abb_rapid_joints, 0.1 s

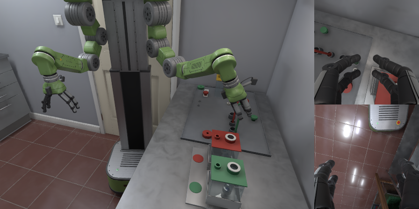R joints 13 -40 73 85 105 164 2, 373 -266 972, 0 0 -100, 0 100 0, 126, tips 18 -74 147, 18 74 147, -18 74 147, -18 -74 147. L joints 34 0 56 61 115 122 -84, 456 570 1014, 1 47 -88, 100 -1 1, 24, tips 19 20 146, 18 -20 147, -18 -21 147, -18 20 147. Torso joints 776. Base. Camera 1124 243 1454, -85 -4 -52, -4 100 -1
T_ROB_R: MoveAbsJ [13.3,-40.0,72.9,85.3,105.4,164.4,2.1], vmax, fine, tool0;
T_ROB_R: g_MoveTo 126.1;
T_ROB_R: Set_thumb [18.4,-73.8,146.7];
T_ROB_R: Set_index [18.4,73.6,146.7];
T_ROB_R: Set_middle [-18.4,73.6,146.7];
T_ROB_R: Set_ring [-18.4,-73.6,146.7];
T_ROB_L: MoveAbsJ [34.2,0.5,55.6,60.8,114.8,122.3,-83.9], vmax, fine, tool0;
T_ROB_L: g_MoveTo 24.4;
T_ROB_L: Set_thumb [18.5,20.2,146.4];
T_ROB_L: Set_index [18.4,-20.2,147.0];
T_ROB_L: Set_middle [-18.4,-20.5,146.5];
T_ROB_L: Set_ring [-18.4,19.8,146.5];
Set_torso [776.1];
Set_base [0.0,0.0,0.0];

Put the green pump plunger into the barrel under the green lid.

T_ROB_R: MoveAbsJ [13.3,-39.8,72.8,85.1,105.4,164.3,2.1], vmax, fine, tool0;
T_ROB_L: MoveAbsJ [39.3,-1.1,58.5,60.7,113.7,126.1,-87.4], vmax, fine, tool0;
T_ROB_L: g_MoveTo 24.2;
T_ROB_L: Set_thumb [18.5,19.6,147.1];
T_ROB_L: Set_index [18.4,-20.3,146.9];
T_ROB_L: Set_middle [-18.4,-20.3,146.9];
T_ROB_L: Set_ring [-18.4,19.7,146.6];
